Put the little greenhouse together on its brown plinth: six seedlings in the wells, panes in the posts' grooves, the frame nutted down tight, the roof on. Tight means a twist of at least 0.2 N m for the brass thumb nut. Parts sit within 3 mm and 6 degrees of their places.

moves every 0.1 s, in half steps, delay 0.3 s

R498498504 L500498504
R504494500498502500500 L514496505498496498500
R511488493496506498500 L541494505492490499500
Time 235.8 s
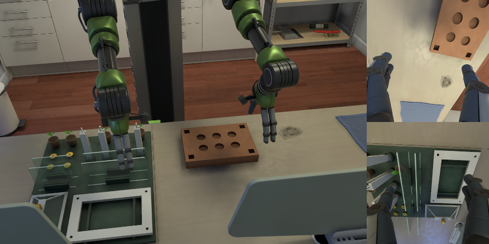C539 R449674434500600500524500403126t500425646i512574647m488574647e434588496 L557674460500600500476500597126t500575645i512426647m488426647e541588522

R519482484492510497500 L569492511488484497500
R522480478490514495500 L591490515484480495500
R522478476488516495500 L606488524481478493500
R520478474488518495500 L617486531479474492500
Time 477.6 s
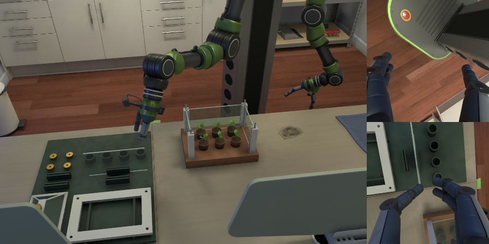C539 R453679457464593511494486599015t500483645i512516647m488516647e528637533 L650770623469594514414466538126t500575645i512426647m488426647e645648626

R449540486
R476532494
hold
hold
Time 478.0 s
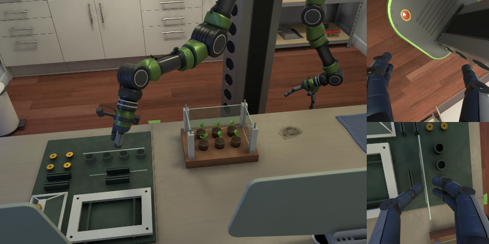C539 R437685452464593512494485599015t500483645i512516647m488516647e517629525 L650770623469594514414466538126t500575645i512426647m488426647e645648626

hold
hold
R499516502500500498500
R499534504499500496500
R499542504
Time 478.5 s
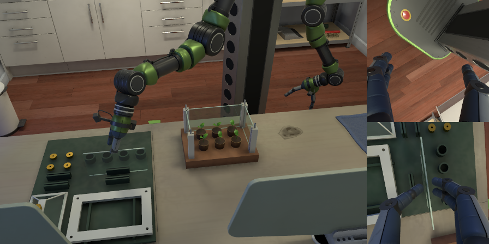C539 R436687452463592511494486599015t500483645i512516647m488516647e516628524 L650770623469594514414466538126t500575645i512426647m488426647e645648626

R499538504
R500524502
R500510502500500500500
hold
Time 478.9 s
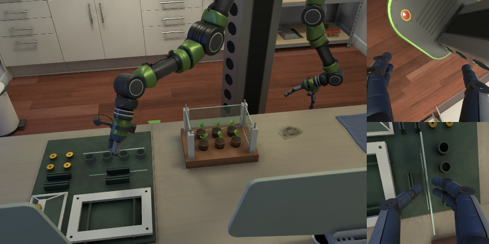C539 R436693452465593511494486599015t500483645i512516647m488516647e515627524 L650770623469594514414466538126t500575645i512426647m488426647e645648626

R500498502
hold
hold
Rt500504500i500495500m500494500
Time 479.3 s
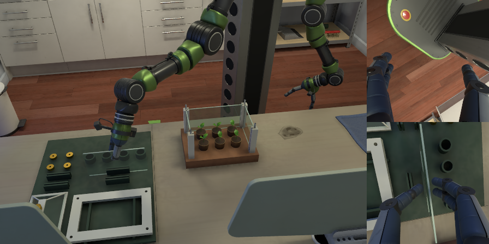C539 R436695452465593511494486599015t500483645i512516647m488516647e515627523 L650770623469594514414466538126t500575645i512426647m488426647e645648626

hold
Rt500504500i500495500m500494500
Rt500504500i500495500m500494499
Rt500504500i500495500m500494500
Rt500504500i500495500m500495500
Rt500505500i500495500m500499500
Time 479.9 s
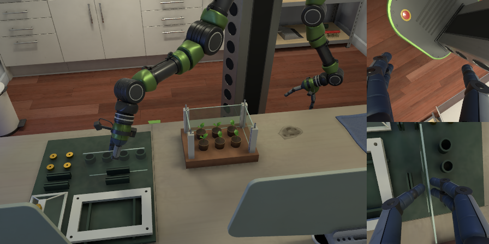C539 R436695452465593511494486599006t500487645i512511647m488510647e515627523 L650770623469594514414466538126t500575645i512426647m488426647e645648626

Rt500503498i500497498m500497498
Rt500510495i500493496m500491495
Rt500515491i500488493m500486493
Rt500516491i500487493m500486493
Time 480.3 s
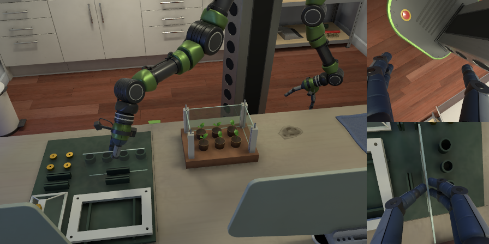C539 R436695452465593511494486599000t500490646i512507647m488507647e515627523 L650770623469594514414466538126t500575645i512426647m488426647e645648626

Ri500488494
Rt500515493
hold
hold
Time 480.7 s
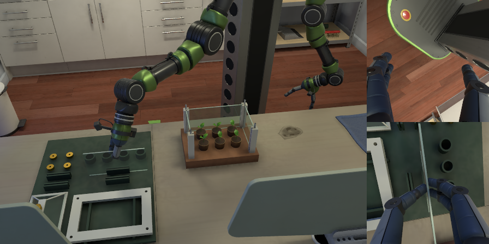C539 R436695452465593511494486599000t500492644i512506646m488506646e515627523 L650770623469594514414466538126t500575645i512426647m488426647e645648626

hold
hold
R500496502
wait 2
R503476503
R505454503
R515428501
R530416497
R558416494
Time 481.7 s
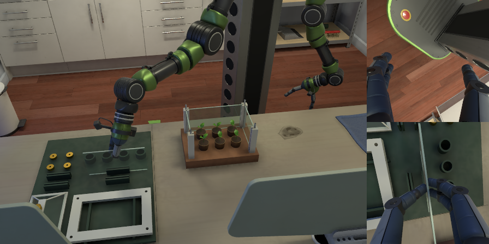C539 R436692452465593511494486599000t500492644i512506646m488506646e515627524 L650770623469594514414466538126t500575645i512426647m488426647e645648626

R584422490
R603432485
R611436483
R616440484
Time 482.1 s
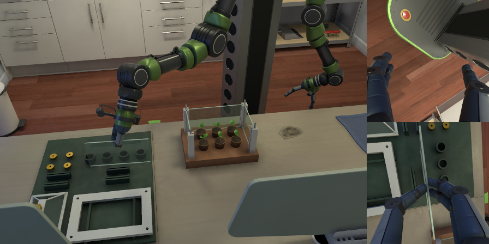C539 R444679450465593511494486599000t500492644i512506646m488506646e521631526 L650770623469594514414466538126t500575645i512426647m488426647e645648626

R616444488
R618446494
R619446500
R621448507
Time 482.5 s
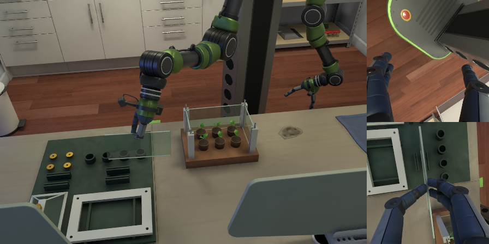C539 R463668447465593511494486599000t500492644i512506646m488506646e530636527 L650770623469594514414466538126t500575645i512426647m488426647e645648626

R621450516
R619452524
R619456533
R617458539
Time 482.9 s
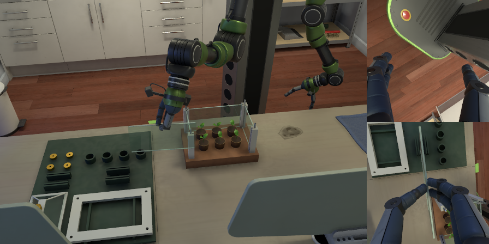C539 R484660448465593510494487599000t500492644i512506646m488506646e539639530 L650770623469594514414466538126t500575645i512426647m488426647e645648626

R615462548
R614464552
R613468557
R606476554
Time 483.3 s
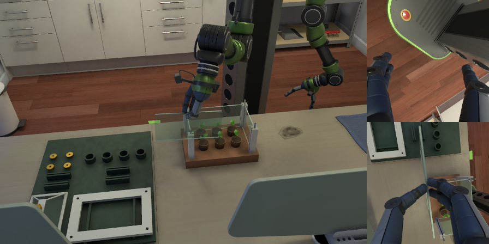C539 R504653454465593510494487599000t500492644i512506646m488506646e547643535 L650770623469594514414466538126t500575645i512426647m488426647e645648626

R597488550
R571512538
R545528526
R522528513
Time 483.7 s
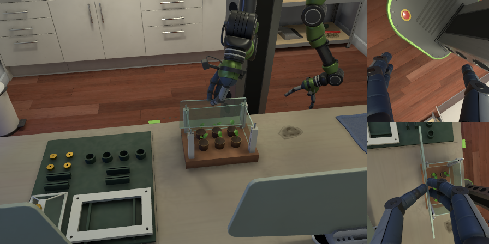C539 R522648462465593510494487599000t500492644i512506646m488506646e553645543 L650770623469594514414466538126t500575645i512426647m488426647e645648626

hold
hold
hold
hold
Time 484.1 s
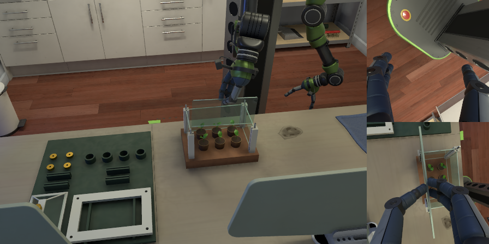C539 R528653465465593511494486599000t500492644i512506646m488506646e555646548 L650770623469594514414466538126t500575645i512426647m488426647e645648626

R499502506497500497500
R498506507496500493500
R498514507
R497518505
R499520502
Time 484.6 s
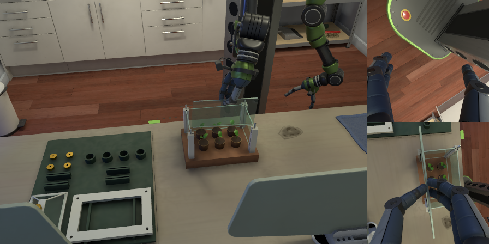C539 R528653466466593510494487599000t500492644i512506646m488506646e555647549 L650770623469594514414466538126t500575645i512426647m488426647e645648626

R500516502
hold
hold
hold
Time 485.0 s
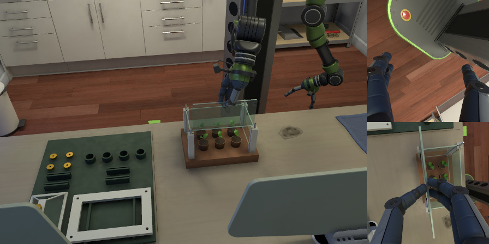C539 R528656466468594510494488599000t500492644i512506646m488506646e555647551 L650770623469594514414466538126t500575645i512426647m488426647e645648626

Rt500514493m500485493
hold
hold
R500500502
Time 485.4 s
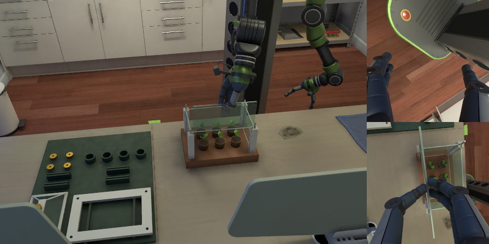C539 R528657466468594510494488599000t500492644i512506646m488506646e555647551 L650770623469594514414466538126t500575645i512426647m488426647e645648626

R500502502
R500504502
R499504504
R499504504500498500500
R499506502
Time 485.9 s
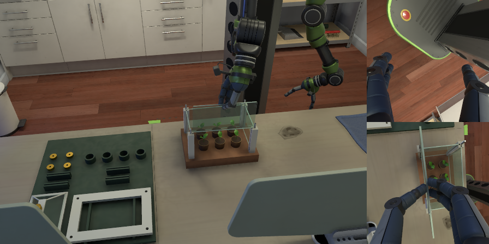C539 R528658466468594510494488599000t500492644i512506646m488506646e555647551 L650770623469594514414466538126t500575645i512426647m488426647e645648626

R500506502
R500498502
hold
hold
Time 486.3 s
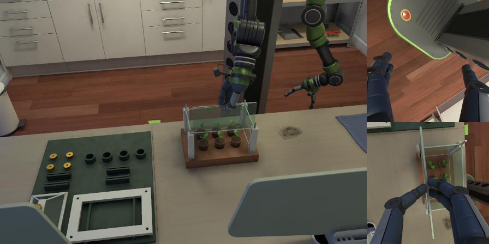C539 R528658466468594509493488599000t500492644i512506646m488506646e555647552 L650770623469594514414466538126t500575645i512426647m488426647e645648626

hold
hold
hold
hold
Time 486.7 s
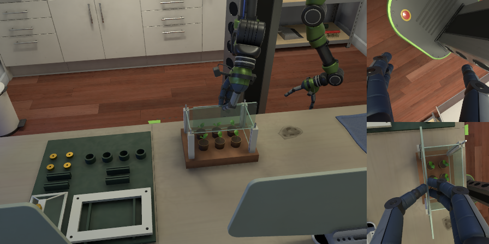C539 R528658466468594509493488599000t500492644i512506646m488506646e555647552 L650770623469594514414466538126t500575645i512426647m488426647e645648626

R500496502
R500494502
hold
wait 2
R499498502498498500500
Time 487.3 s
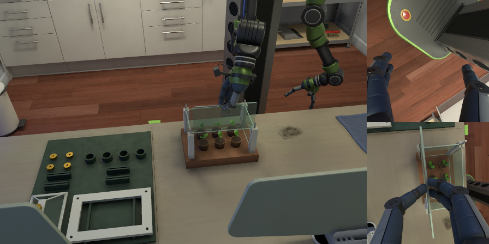C539 R528658466468594509493488599000t500492644i512506646m488506646e555647552 L650770623469594514414466538126t500575645i512426647m488426647e645648626

hold
hold
hold
R499498504
hold
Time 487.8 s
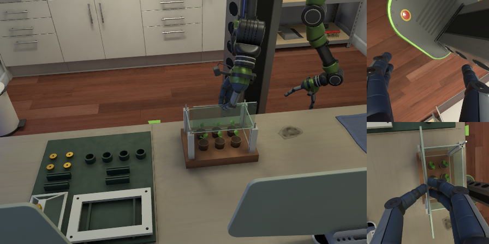C539 R528658466468594508492488599000t500492644i512506646m488506646e555647552 L650770623469594514414466538126t500575645i512426647m488426647e645648626

hold
R499498504
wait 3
R500500502
R500504502
R500506502
R500508502
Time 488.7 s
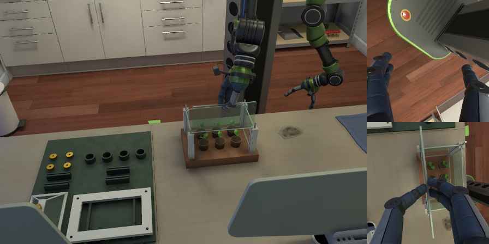C539 R528658466468594508492488599000t500492644i512506646m488506646e555647552 L650770623469594514414466538126t500575645i512426647m488426647e645648626

R500508502
hold
hold
hold
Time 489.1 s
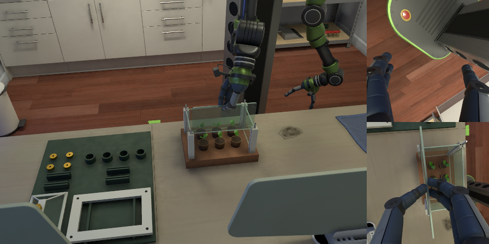C539 R528659466468594508492488599000t500492644i512506646m488506646e555647553 L650770623469594514414466538126t500575645i512426647m488426647e645648626

hold
R499510502
R499524502
R500540502502500500500
R500550502
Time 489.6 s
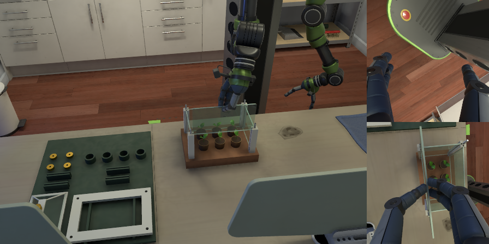C539 R528660466468594508492488599000t500492644i512506646m488506646e555647554 L650770623469594514414466538126t500575645i512426647m488426647e645648626

R500558500
R500562502
R500564502
R500562502t500514494m500485492
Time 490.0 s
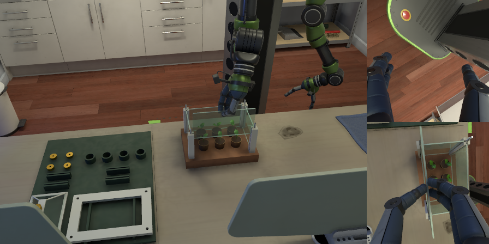C539 R528667466468594509492487599000t500492644i512506646m488506646e556648557 L650770623469594514414466538126t500575645i512426647m488426647e645648626

R500560502
R500554502
R500542502
R500530502
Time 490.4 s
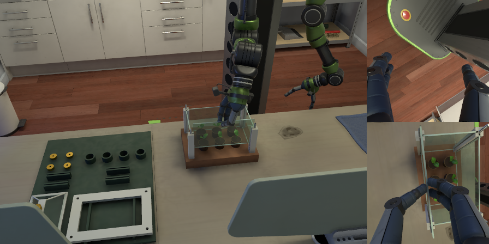C539 R528678466468594510492487599000t500492644i512506646m488506646e556648560 L650770623469594514414466538126t500575645i512426647m488426647e645648626

R499518502
hold
hold
R501500504
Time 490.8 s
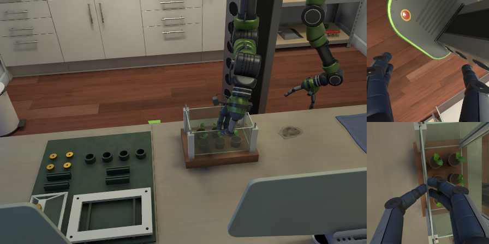C539 R528685466468594510492487599000t500492644i512506646m488506646e556648562 L650770623469594514414466538126t500575645i512426647m488426647e645648626

hold
hold
Rt500507497i500494498m500492497
Rt500500501i500499500m500499500
Rt500498500i500501500m500502500
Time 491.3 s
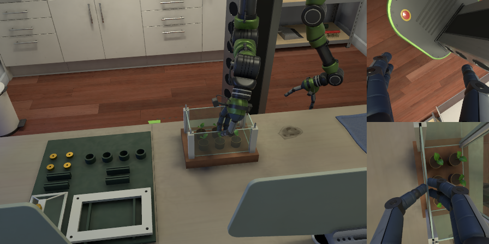C539 R528686466468594509492488599000t500491645i512507646m488506646e556648562 L650770623469594514414466538126t500575645i512426647m488426647e645648626

Rt500497500i500503500m500503500
Rt500496499i500504499m500504499
Rt500492500i500509500m500510500
Rt500483500i500517500m500517500
Rt500484501i500518501m500518501
hold
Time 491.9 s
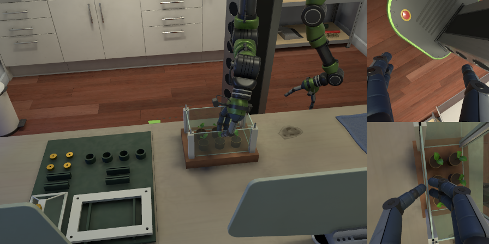C539 R528686466468594509492487599007t500486644i512511646m488511646e556648562 L650770623469594514414466538126t500575645i512426647m488426647e645648626

hold
Rm500503500
Rt500499500
hold
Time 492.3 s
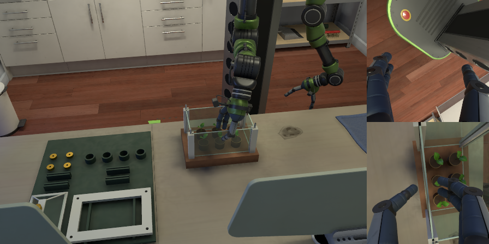C539 R528686466468594509492487599040t500471645i512528647m488527647e556648562 L650770623469594514414466538126t500575645i512426647m488426647e645648626

hold
R498492500
R498480500
R499464502
R500450502
R500444502
R500440502
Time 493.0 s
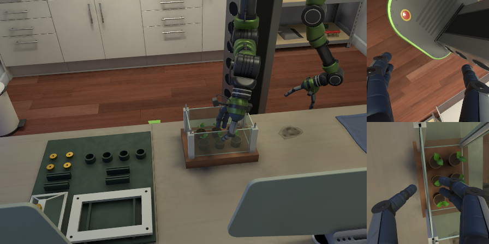C539 R528684466468594509492487599041t500470645i512529647m488529647e556648561 L650770623469594514414466538126t500575645i512426647m488426647e645648626

R500450502
hold
hold
R499496502
